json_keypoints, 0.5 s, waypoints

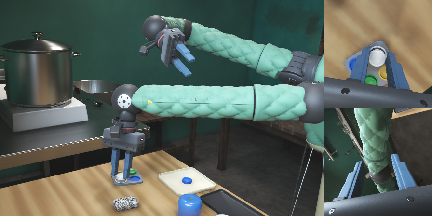R 720 -300 321, 17 88 -44, -26 -39 -88, 44. L 951 -331 33, 16 7 -99, 34 -94 -1, 27. Camera 1543 401 507, -69 -67 -29, -71 71 4
{"right": {"points": [699.8, -405.9, 374.0, 728.3, -287.5, 349.4, 711.7, -312.8, 292.6]}, "left": {"points": [931.7, -338.9, 150.7, 958.8, -353.3, 32.3, 942.8, -308.8, 32.7]}}

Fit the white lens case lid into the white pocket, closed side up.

{"right": {"points": [699.5, -405.9, 374.2, 728.0, -287.5, 349.6, 711.4, -312.8, 292.8]}, "left": {"points": [931.3, -338.7, 142.8, 957.6, -350.9, 24.4, 943.2, -310.9, 24.8]}}
